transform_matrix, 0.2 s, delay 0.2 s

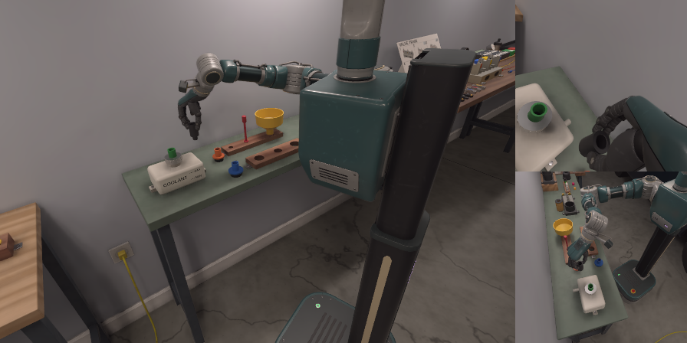R 612 -24 998, 0 0 -100, 100 7 0, 24, tips 15 25 124, 24 64 125, 6 65 125, -10 43 56, -22 42 51. Base. Camera -144 574 1389, 53 -66 -54, -80 -59 -6
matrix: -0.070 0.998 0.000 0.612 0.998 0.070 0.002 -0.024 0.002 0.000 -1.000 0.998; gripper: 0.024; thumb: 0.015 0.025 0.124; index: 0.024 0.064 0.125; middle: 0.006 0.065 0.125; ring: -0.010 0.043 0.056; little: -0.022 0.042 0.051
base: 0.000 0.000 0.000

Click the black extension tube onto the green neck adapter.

matrix: -0.229 0.973 -0.002 0.619 0.973 0.229 0.007 0.069 0.008 0.000 -1.000 1.026; gripper: 0.009; thumb: 0.016 0.036 0.121; index: 0.023 0.058 0.124; middle: 0.006 0.060 0.124; little: -0.021 0.042 0.051
